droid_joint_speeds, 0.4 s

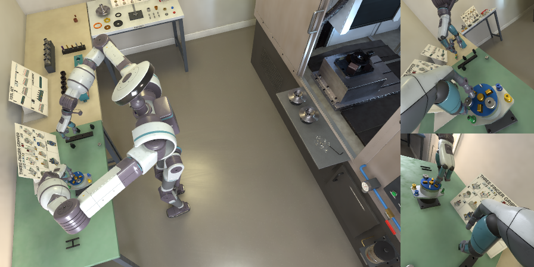R joints 91 74 -101 124 64 -43 25, 542 -268 191, -1 0 -100, 83 56 -1, 19, tips 22 30 153, 22 86 155, 9 54 92. L joints 107 37 -125 104 122 -29 -48, 587 29 153, 2 0 -100, -1 100 0, 0, tips 4 -42 154, 40 -69 155, 9 -55 87. Torso joints 569. Base. Camera -76 993 1805, -11 -52 -84, -96 28 -5

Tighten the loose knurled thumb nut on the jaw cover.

[0.00, 0.00, 0.00, 0.00, 0.00, 0.00, 0.00, 0.84, 0.000, 0.000, 0.000, 0.000, 0.000, 0.000, 0.000, 0.000, 0.000, 0.00, 0.00, 0.00, 0.00, 0.00, 0.00, 0.00, 0.87, 0.047, 0.027, 0.000, -0.042, -0.026, 0.001, 0.000, 0.000, 0.000, 0.000, 0.000, 0.000, 0.000]
